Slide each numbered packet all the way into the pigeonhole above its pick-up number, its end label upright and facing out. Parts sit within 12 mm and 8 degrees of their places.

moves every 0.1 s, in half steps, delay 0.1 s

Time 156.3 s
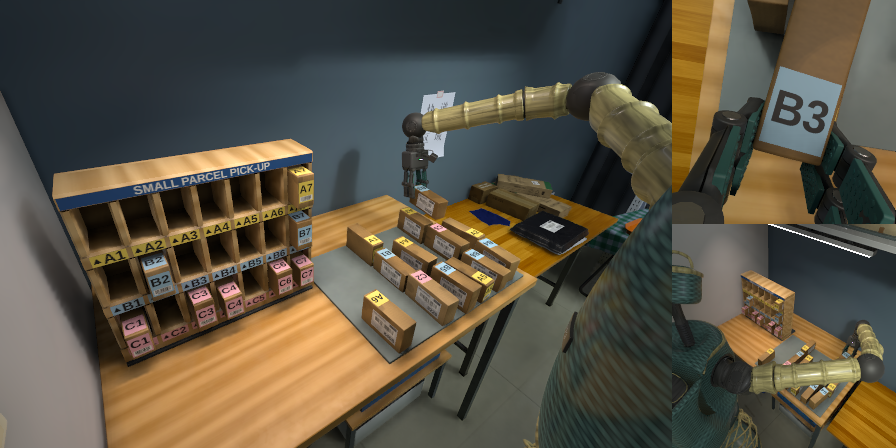C531 R578622515510597479408501461042e672529469

R447476403501546502500e520498495
R448480401502546500500
R448482401502548500500
R448484401500548500500
R448484401500546500500e494486499
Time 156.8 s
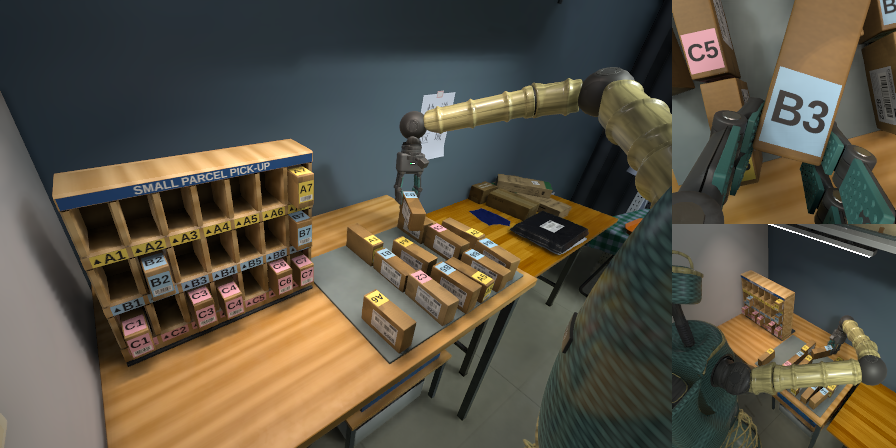C531 R565617490499598480400500503042e675525468

R448486401500546500500
R448488401500548500500
R448490401500548500500
R448492401500546500500e467472500
R448494401500546502500e459474500
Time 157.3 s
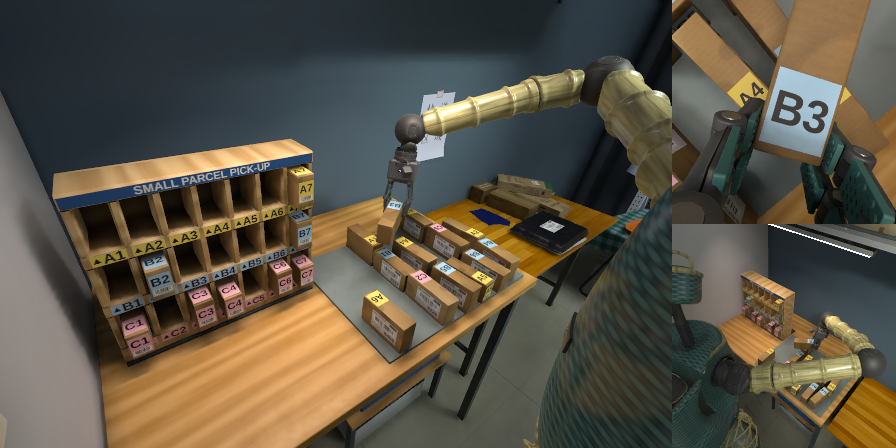C531 R551614463492598483411500546042e669518468

R448496401500546502500e453468499
R450498401498544501500
R448500399495544503500
R448502401495544505500e434464494
R447504403496546507500e428464493
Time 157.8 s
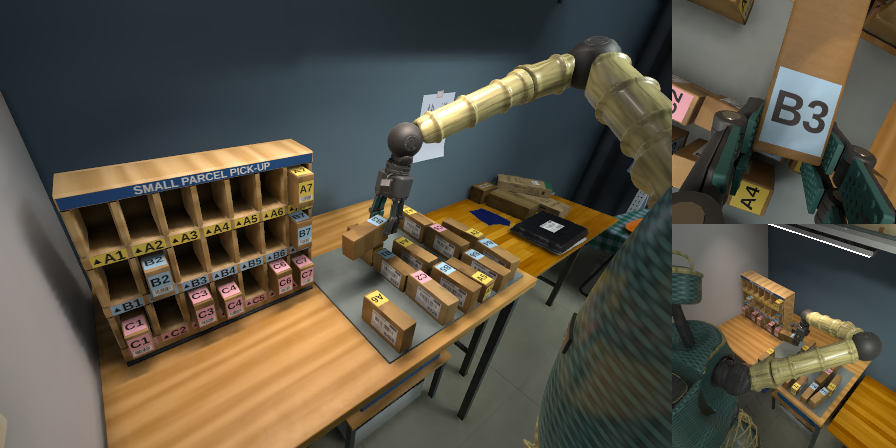C531 R537614437484598487438500578042e652508466

R445506404496544509500e420464489
R443506406495542511500e413464485
R442508410495542513500e412466481
R441506414494540515500e412472481
R438504417496540517500e416496488
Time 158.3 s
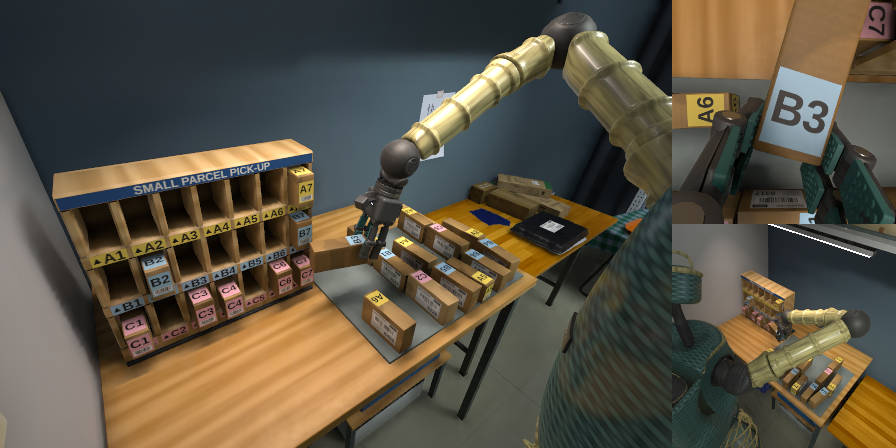C531 R522616412471595493474499597042e629498462

R435500420495540519500e416508490
R432498422497540520500e405512485
R427496419500540518500e392516480
R423494418502542517500e378520468
R421492419503542513500e371514456
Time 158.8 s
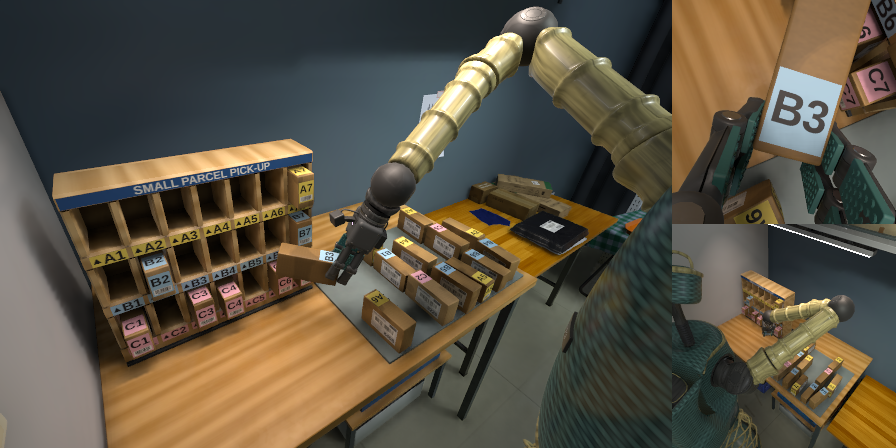C531 R505616391456590506512500599042e601501456

R420490421502542509500e366506441
R422488421501540504500e371502430
R422486421500540502500e377498421
R424486424499540498500e388498417
R423484426496538493500e400502418
